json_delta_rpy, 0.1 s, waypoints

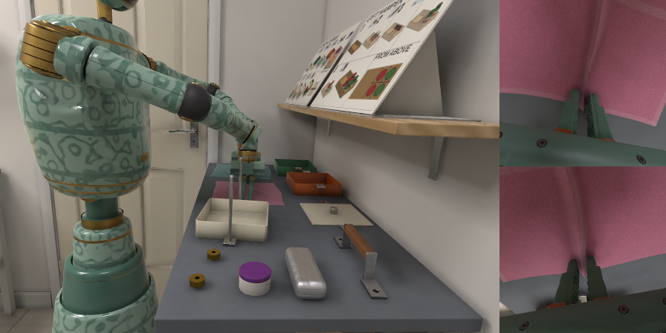R 468 21 15, 2 -26 -97, 99 10 0, 12. L 448 247 13, 0 0 -100, -100 -9 0, 12. Base. Camera 511 -920 335, -4 97 -22, 100 5 4

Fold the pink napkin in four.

{"right": {"position": {"x": 0.4, "y": -0.6, "z": -3.9}, "rotation": {"roll": 0.1, "pitch": 0.2, "yaw": -0.3}, "grip": 0.05}, "left": {"position": {"x": 0.9, "y": 0.6, "z": -3.9}, "rotation": {"roll": -0.1, "pitch": 0.3, "yaw": -0.2}, "grip": 0.06}, "base": {"forward": 0.1, "left": 0.1, "turn_left": 0.0}}
